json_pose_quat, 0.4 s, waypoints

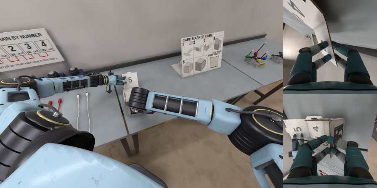R 386 227 128, 39 34 -86, -65 -56 -52, 0, tips 19 -12 130, 19 0 124, -19 10 130, -19 -6 130. L 551 431 80, 81 -40 -44, 26 90 -34, 1, tips 19 6 128, 19 -11 129, -19 -2 125, -19 12 130. Base. Head 30 50. Camera 118 40 600, 56 32 -77, 50 -87 0
{"right": {"position": [0.386, 0.227, 0.128], "rotation": [0.243, -0.876, 0.401, -0.112], "gripper": 0.000, "thumb": [0.019, -0.012, 0.130], "index": [0.019, 0.000, 0.124], "middle": [-0.019, 0.010, 0.130], "ring": [-0.019, -0.006, 0.130]}, "left": {"position": [0.551, 0.431, 0.080], "rotation": [0.485, 0.031, 0.847, -0.218], "gripper": 0.001, "thumb": [0.019, 0.006, 0.128], "index": [0.019, -0.011, 0.129], "middle": [-0.019, -0.002, 0.125], "ring": [-0.019, 0.012, 0.130]}, "base": [0.000, 0.000, 0.000], "head": [0.523, 0.872]}

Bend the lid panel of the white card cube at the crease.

{"right": {"position": [0.386, 0.227, 0.124], "rotation": [0.242, -0.876, 0.402, -0.110], "gripper": 0.005, "thumb": [0.019, -0.010, 0.130], "index": [0.019, 0.011, 0.129], "ring": [-0.019, -0.004, 0.129]}, "left": {"position": [0.527, 0.412, 0.089], "rotation": [0.550, 0.286, 0.777, -0.111], "gripper": 0.000, "thumb": [0.019, 0.003, 0.126], "index": [0.019, 0.003, 0.123], "middle": [-0.019, -0.002, 0.126], "ring": [-0.019, -0.003, 0.123]}, "head": [0.522, 0.872]}
